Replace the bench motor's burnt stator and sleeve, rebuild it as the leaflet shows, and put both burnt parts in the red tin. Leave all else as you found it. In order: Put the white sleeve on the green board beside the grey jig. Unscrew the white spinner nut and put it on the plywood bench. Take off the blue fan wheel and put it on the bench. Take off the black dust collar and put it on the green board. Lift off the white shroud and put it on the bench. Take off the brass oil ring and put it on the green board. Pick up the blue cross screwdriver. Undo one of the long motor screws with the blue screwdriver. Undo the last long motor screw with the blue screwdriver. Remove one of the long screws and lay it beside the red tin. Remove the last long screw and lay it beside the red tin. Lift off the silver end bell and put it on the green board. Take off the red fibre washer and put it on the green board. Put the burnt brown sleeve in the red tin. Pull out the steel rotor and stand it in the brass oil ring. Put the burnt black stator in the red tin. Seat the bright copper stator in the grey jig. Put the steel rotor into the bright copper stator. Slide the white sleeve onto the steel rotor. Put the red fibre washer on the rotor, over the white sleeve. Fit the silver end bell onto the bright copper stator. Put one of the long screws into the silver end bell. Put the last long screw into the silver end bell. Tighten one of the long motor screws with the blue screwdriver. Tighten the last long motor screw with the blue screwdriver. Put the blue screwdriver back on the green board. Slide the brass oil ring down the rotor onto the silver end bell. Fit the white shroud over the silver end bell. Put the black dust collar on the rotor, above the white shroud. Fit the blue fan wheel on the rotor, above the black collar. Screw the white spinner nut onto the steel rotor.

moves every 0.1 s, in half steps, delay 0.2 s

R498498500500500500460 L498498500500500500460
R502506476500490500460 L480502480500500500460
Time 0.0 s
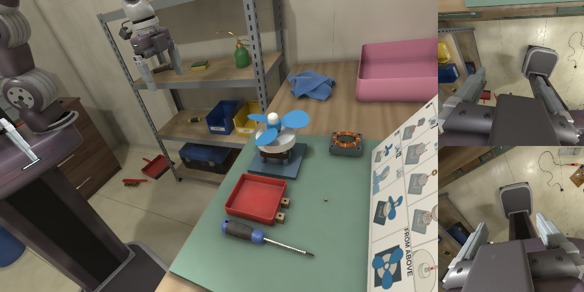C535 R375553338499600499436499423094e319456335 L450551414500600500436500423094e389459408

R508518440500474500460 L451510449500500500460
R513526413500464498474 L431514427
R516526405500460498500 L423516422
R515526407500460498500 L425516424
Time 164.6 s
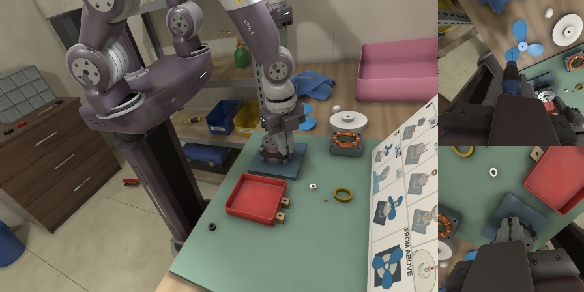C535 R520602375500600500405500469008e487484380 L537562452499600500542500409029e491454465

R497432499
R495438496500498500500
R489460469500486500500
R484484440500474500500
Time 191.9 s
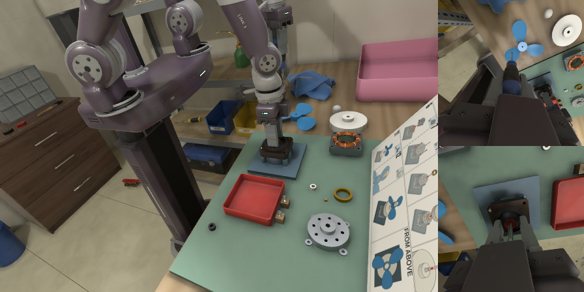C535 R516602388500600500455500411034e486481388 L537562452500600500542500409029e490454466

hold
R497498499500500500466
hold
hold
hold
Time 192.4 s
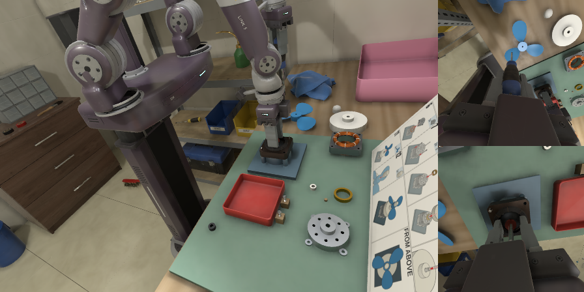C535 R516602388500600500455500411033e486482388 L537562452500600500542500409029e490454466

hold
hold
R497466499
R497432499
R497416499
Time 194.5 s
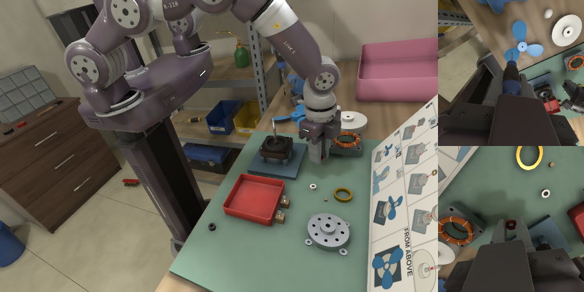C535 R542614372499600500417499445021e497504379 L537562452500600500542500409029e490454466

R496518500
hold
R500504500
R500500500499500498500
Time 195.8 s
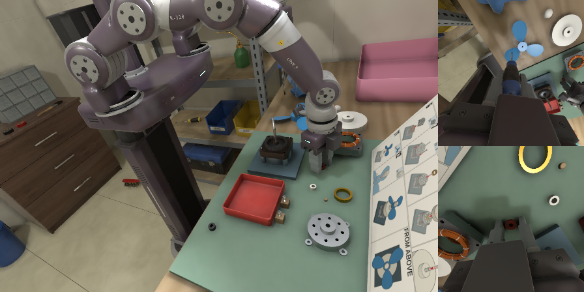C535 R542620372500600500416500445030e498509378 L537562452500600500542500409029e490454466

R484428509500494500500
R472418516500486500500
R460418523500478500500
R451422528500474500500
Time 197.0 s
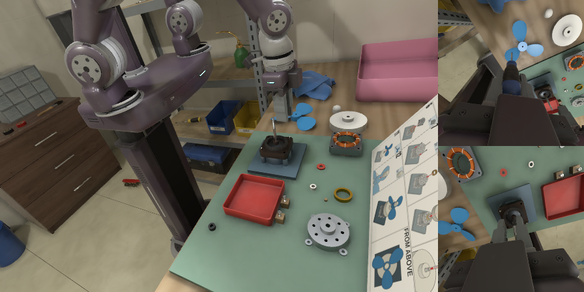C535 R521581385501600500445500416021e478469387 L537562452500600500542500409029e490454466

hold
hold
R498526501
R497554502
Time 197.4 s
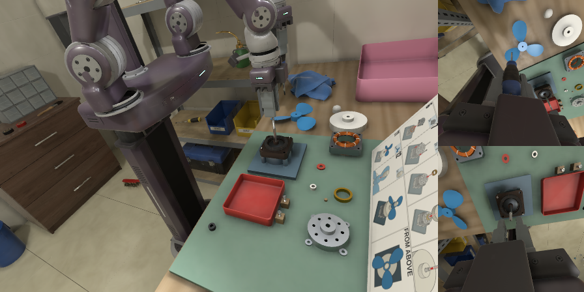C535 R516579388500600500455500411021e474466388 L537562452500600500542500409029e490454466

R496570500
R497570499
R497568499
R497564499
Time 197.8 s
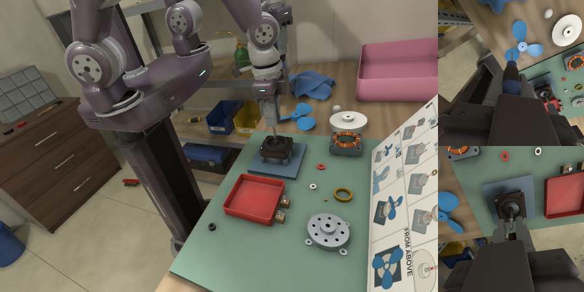C535 R516589388500600500455500411021e480472388 L537562452500600500542500409029e490454466

R497546499
R497528499
R498512501
R498506501
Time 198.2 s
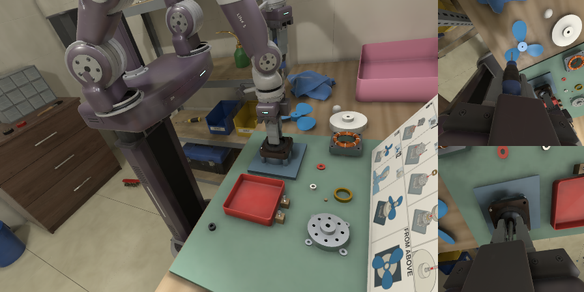C535 R516602388500600500455500411021e486482388 L537562452500600500542500409029e490454466

R497506499500498500479
hold
hold
hold
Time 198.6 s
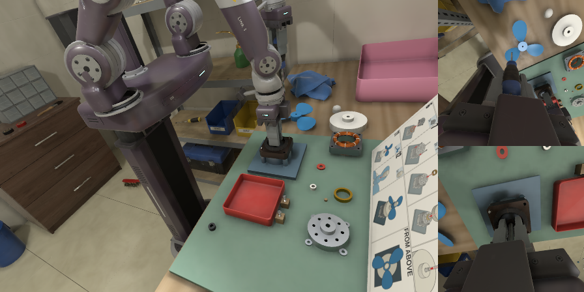C535 R516603388501600500454500411014e486483388 L536562452500600500542500409029e490454466

R496506500
hold
hold
R496468500
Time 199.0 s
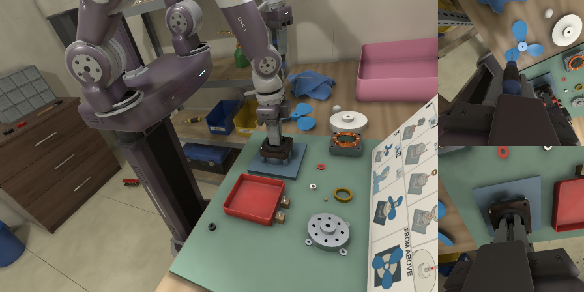C535 R516603388501600500455500411014e486483388 L536562452500600500542500409029e490454466

R496430500
R498404501
R496404500
R497402499
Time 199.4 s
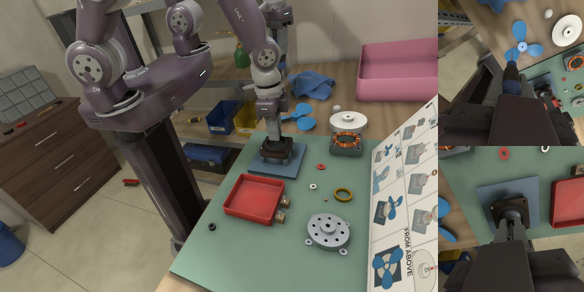C535 R516596388501600500455500411014e483477388 L537562452500600500542500409029e490454466

R494412497
R477454476
R458502455
R446538441
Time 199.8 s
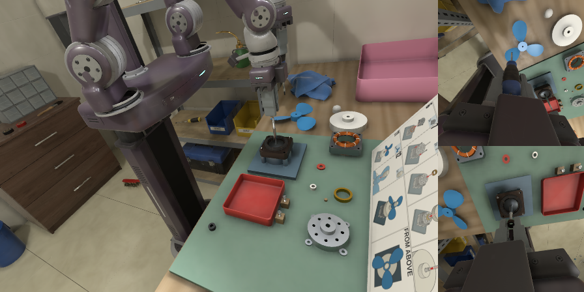C535 R516577388501600500455500411014e473465388 L537562452500600500542500409029e490454466

R443554436
R443558436
R441560437
R440560438
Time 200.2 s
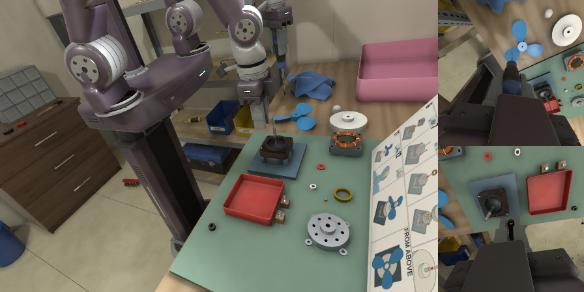C535 R506582377500600501455501411014e471465382 L537562452500600499542500409029e490454466

R440560438e518536442 Le500502500
R441560437498502501500
R445556439
R462534462
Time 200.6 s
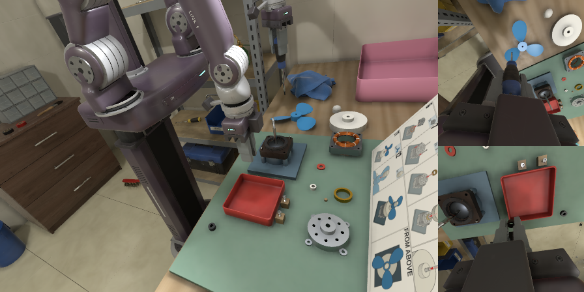C535 R494595364500600501455501411014e474472370 L537562452500600499542500409029e490454466

R483512487
hold
R499498503
hold
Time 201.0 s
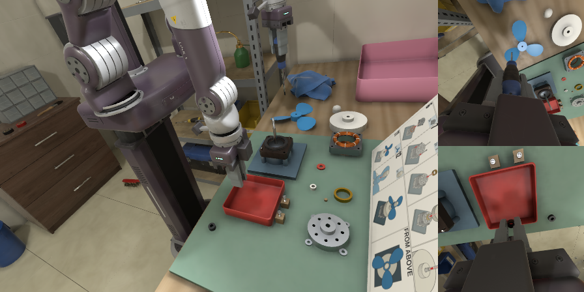C535 R487603355500600501454501411014e475478362 L536562452500600500542500409029e490454466

hold
hold
R500498500
hold
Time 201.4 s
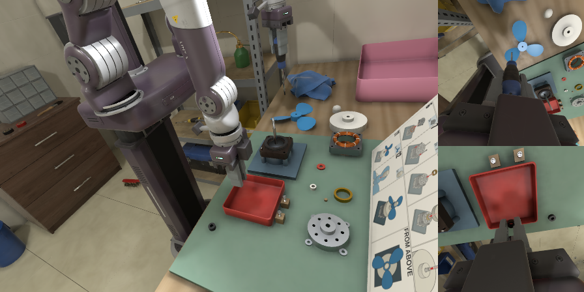C535 R487603356500600501454500411014e475478362 L537562452500600500542500409029e490454466

hold
hold
R494522506
R489546509
R490556506
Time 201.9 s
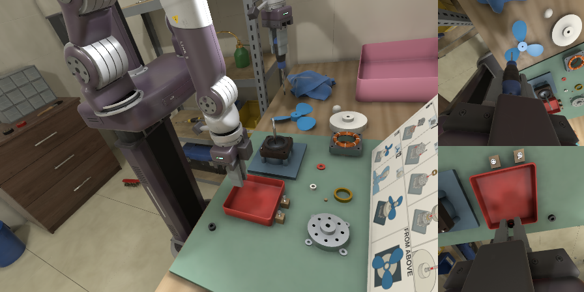C535 R487603356500600501454500411014e475478362 L537562452500600500542500409029e490454466

R497550502499500498500
R498538501
R497526502
hold
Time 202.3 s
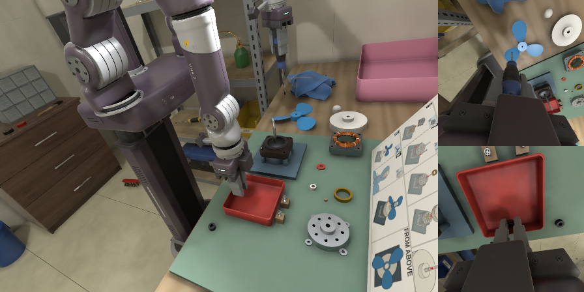C535 R486615357499600500454500411014e479489361 L537562452500600500542500409029e490454466

hold
R497500499
hold
hold
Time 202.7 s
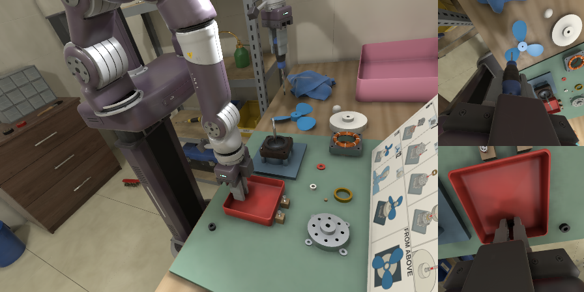C535 R486617357500600500454500411014e478491361 L536562452500600500542500409029e490454466

R498500501500500500510
R498500501500500500507
hold
R500498500
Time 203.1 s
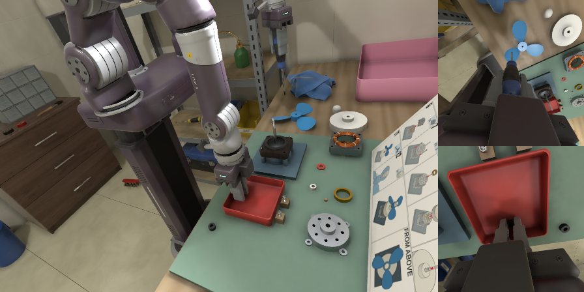C535 R486617357500600500454500411024e478491361 L537562452500600500542500409029e490454466

R500492500
R500462500
R502430503500500500503
R516416521
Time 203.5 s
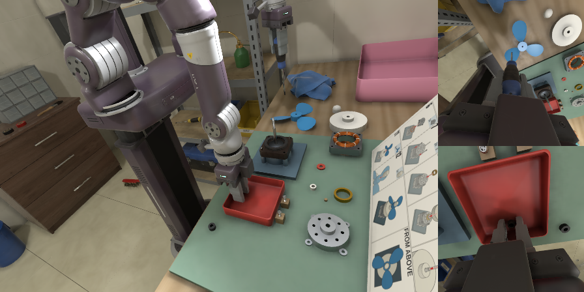C535 R486616357500600500454500411021e477488361 L537562452500600500542500409029e490454466

R532420540
R546426552
R554432559
R558434562
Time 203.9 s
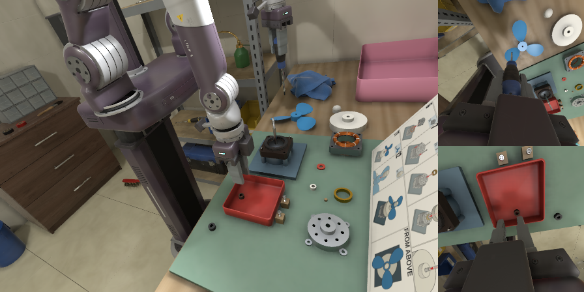C535 R490602360500600500454500411024e474477367 L536562452500600500542500409029e490454466

R558432562
R555434561
R556438563503498498500
R561460567
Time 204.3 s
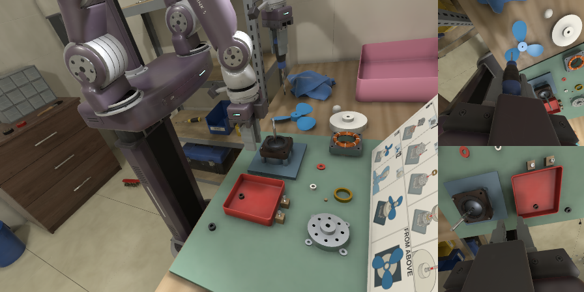C535 R503586374500600499454499411024e471466381 L537562452500600500542500409029e490454466

R563482568
R542496545
hold
R499498503
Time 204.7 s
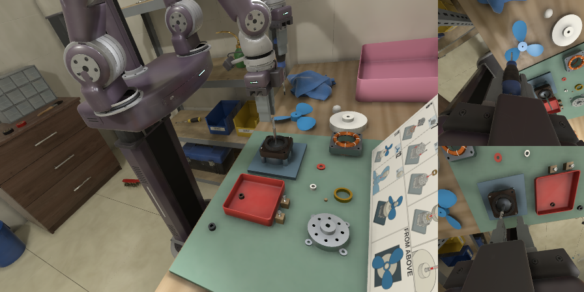C535 R514579386500600499455499411024e473466387 L536562452500600500542500409029e490454466

hold
hold
hold
R497536499
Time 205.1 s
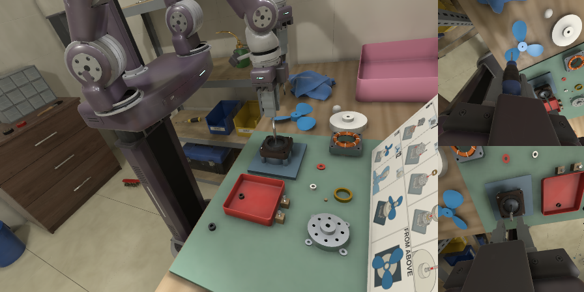C535 R516579388500600500455500411024e474466388 L536562452500600500542500409029e490454466

R497572499
R497588499
R499582498500500500500
R496560500
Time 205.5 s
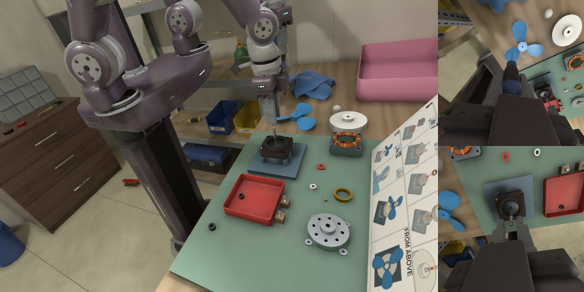C535 R516587388500600500455500411024e478471388 L537562452500600500542500409029e490454466

R496534500
R497514499
hold
hold
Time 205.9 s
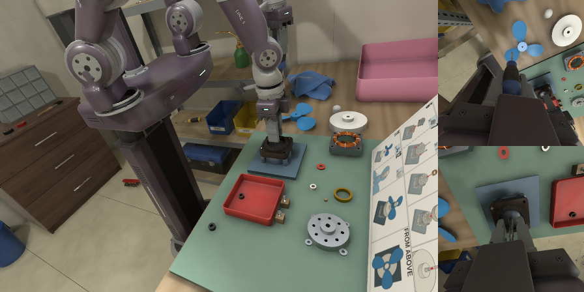C535 R516600388499600500455500411024e484481388 L537562452500600500542500409029e490454466

R497498499500500500476
hold
hold
hold
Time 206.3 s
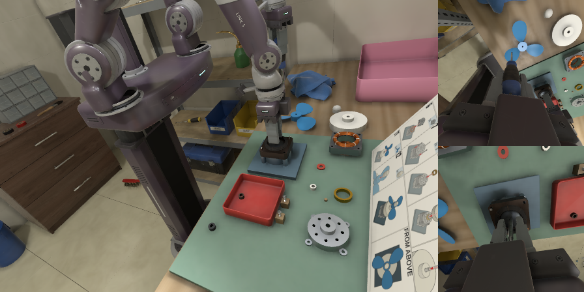C535 R516600388500600500455500411008e484481388 L537562452500600500542500409029e490454466

hold
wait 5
R496464500
R496430500
R496412500
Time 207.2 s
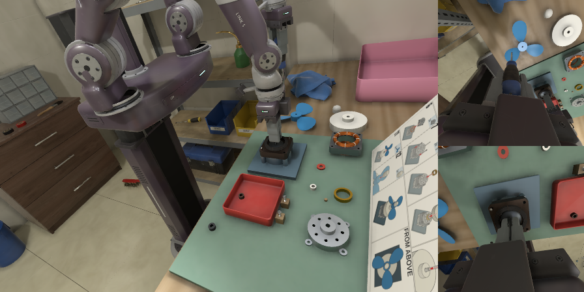C535 R516598388500600500455500411008e483479388 L537562452500600500542500409029e490454466

R500416496
R520444470
R541478442
R553506424
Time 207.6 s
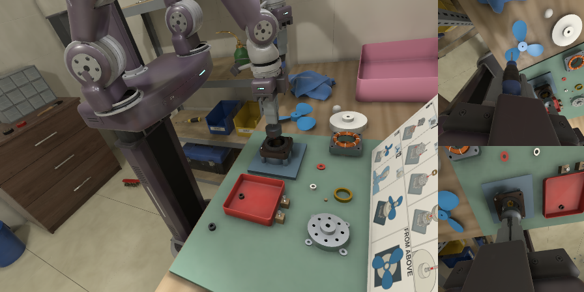C535 R517583386500600500455500411008e477469387 L536562452500600499542500409029e490454466

R557518417
R556522416
R554522417498500497500
R556522416
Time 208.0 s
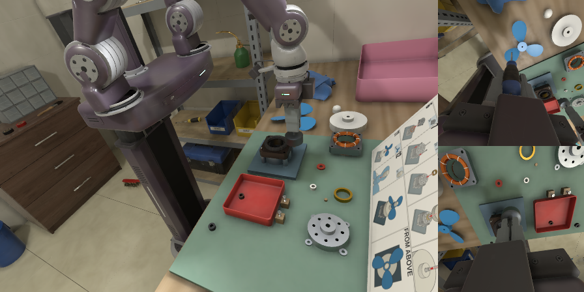C535 R528585371498600501455500411008e482475380 L537562452500600500542500409029e490454466

R557524417
R558524416
R554522421
R533514449
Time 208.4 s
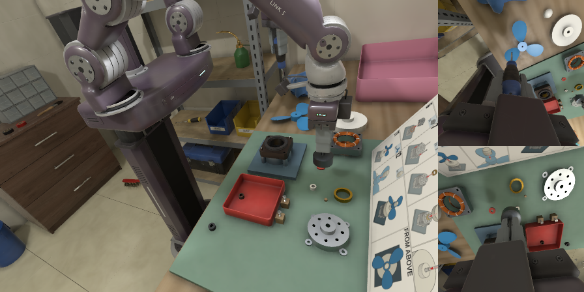C535 R539591354499600501455500411008e489486370 L537562452500600500542500409029e490454466

hold
hold
hold
R498496501
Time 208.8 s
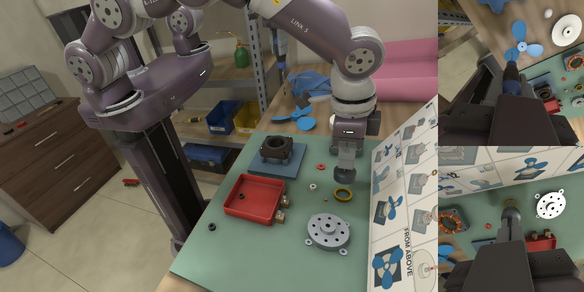C535 R545594345500600500455500411008e492496364 L537562452500600500542500409029e490454466

hold
R502498499
hold
hold
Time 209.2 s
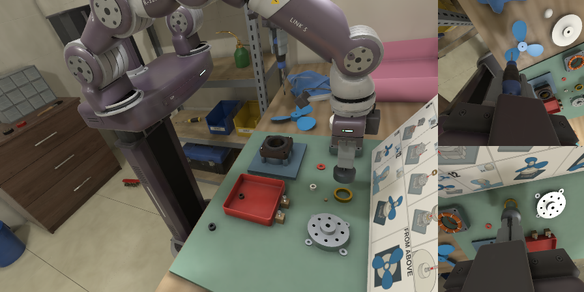C535 R545594345500600500455500411008e492496364 L537562452500600500542500409029e490454466

hold
R498516501
R499538498
R497548499
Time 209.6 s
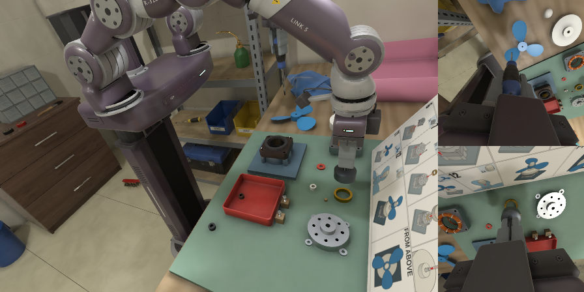C535 R546595345500600500455500411008e493497364 L536562452500600500542500409029e490454466

R497544499
R498534501
R497524502
R498508501
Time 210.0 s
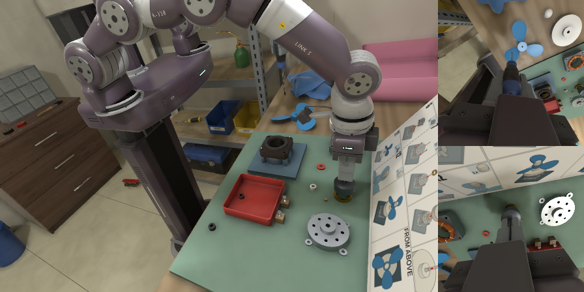C535 R546604345499600500455500411008e494503363 L537562452500600500542500409029e490454466

R496504500
hold
hold
R497506499500500500513
